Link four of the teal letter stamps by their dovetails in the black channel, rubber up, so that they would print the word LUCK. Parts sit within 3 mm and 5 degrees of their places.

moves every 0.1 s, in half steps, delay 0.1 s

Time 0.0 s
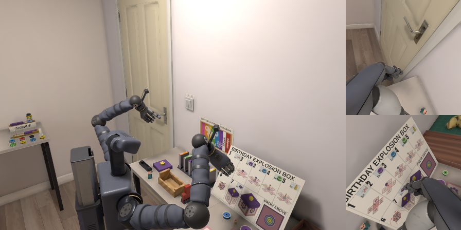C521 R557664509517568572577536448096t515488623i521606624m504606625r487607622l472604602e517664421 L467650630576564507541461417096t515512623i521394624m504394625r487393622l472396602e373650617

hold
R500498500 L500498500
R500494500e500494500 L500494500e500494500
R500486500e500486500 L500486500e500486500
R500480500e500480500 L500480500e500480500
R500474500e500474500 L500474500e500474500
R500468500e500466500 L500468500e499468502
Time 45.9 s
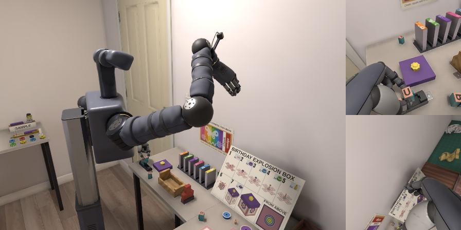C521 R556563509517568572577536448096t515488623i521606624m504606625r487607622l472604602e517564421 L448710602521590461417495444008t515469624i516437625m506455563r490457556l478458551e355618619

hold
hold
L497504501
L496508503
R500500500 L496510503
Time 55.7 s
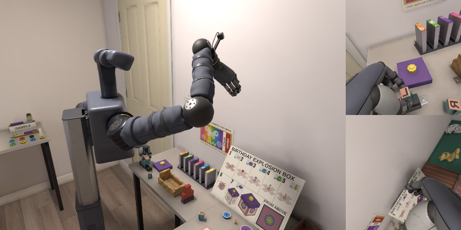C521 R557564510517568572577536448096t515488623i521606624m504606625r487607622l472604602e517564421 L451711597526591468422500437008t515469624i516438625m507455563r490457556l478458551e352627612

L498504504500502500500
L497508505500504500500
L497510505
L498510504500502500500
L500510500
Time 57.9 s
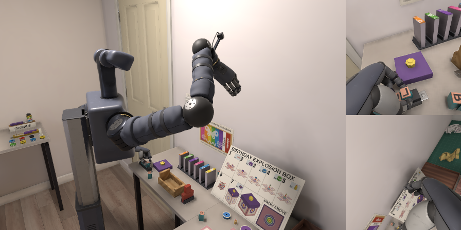C521 R557564509517568572577536448096t515488623i521606624m504606625r487607622l472604602e517564421 L451719598527590465420501440008t516469624i516438625m507455563r490457556l478458551e352632610

L500512500
L500510500
L500506500
L500504500
hold
hold
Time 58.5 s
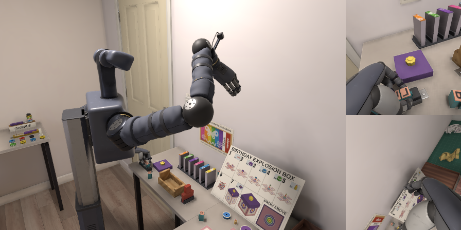C521 R556563509517568572577536448096t515488623i521606624m504606625r487607622l472604602e517564421 L451721598528590465420501440008t516469624i516438625m507455563r490457556l478458551e352633609

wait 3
L500502500t501487496i501512496
L500498500502500501500t500496499i500504499
Lt500501500i500499500
L500498500t500502500i500498500
Lt500503500i500497500
Lt500504500i500496500
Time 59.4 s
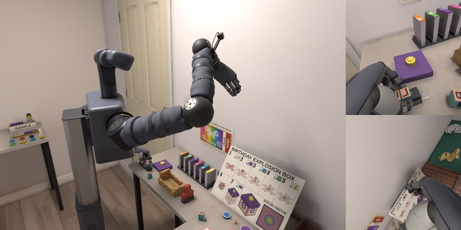C521 R557564509517568572577536448096t515488623i521606624m504606625r487607622l472604602e517564421 L451721598527590466420502440012t516472624i516436625m507455563r490457556l478458551e352633609

Lt500508500i500491500m500502503r500502504l500502504
Lm500501506l500501503
Lr500502507l501502506
Lt499502500m500500506r500500504
Lm500500506r500500503l500500503
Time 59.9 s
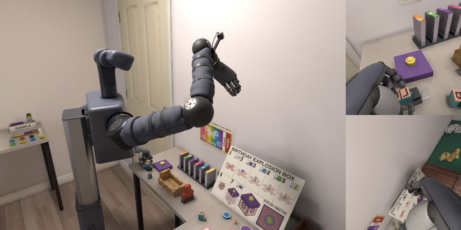C521 R557563509517568572577536448096t515488623i521606624m504606625r487607622l472604602e517564421 L451720598527590466420502440023t516480624i515427625m507456569r490459562l479461556e352633609

Lr500500502l500500502e490508481
Lr500500502l500500502e484516465
Lr500500502e485518463
Lr500500502e486518466
Le487518464
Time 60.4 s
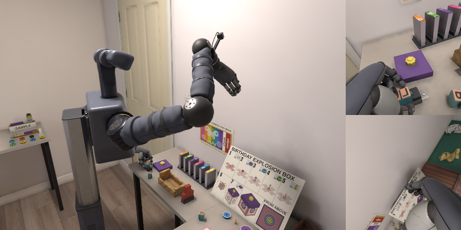C521 R557564509517568572577536448096t515488623i521606624m504606625r487607622l472604602e517564421 L451720598527590466420502440024t515480624i515426625m507456574r490459565l478461559e350636603

Lr500501501e490518463
Le491518461
Le493520458
Le492522455
Le494524452
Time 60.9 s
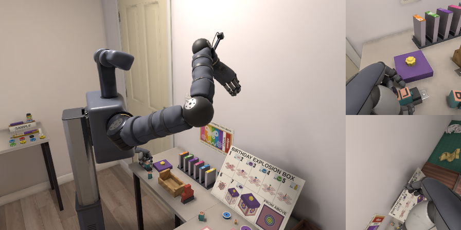C521 R557563510517568572577536448096t515488623i521606624m504606625r487607622l472604602e517564421 L451720598527590466420501440024t515480624i515426625m507456574r490460566l478461559e347641593

Le496526446
Le500528439
Le505530435
Le510534429
Le516538421
